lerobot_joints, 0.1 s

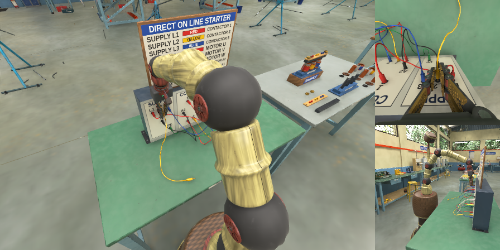R joints 0 10 19 83 0 57 -4, 667 4 245, 18 0 -98, -7 100 -1, 12. Torso joints 170. Base. Head -25 46. Camera 49 157 803, 62 -30 -72, -43 -90 0
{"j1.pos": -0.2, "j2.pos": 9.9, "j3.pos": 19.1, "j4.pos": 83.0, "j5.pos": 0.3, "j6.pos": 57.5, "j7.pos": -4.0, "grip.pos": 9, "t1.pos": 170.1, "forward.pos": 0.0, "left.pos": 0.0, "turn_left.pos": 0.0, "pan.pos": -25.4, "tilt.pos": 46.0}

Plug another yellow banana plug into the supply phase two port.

{"j1.pos": -0.3, "j2.pos": 10.8, "j3.pos": 18.8, "j4.pos": 82.1, "j5.pos": 0.3, "j6.pos": 57.4, "j7.pos": -4.0, "grip.pos": 5, "t1.pos": 170.2, "forward.pos": -0.1, "left.pos": 0.0, "turn_left.pos": 0.0, "pan.pos": -25.3, "tilt.pos": 46.1}
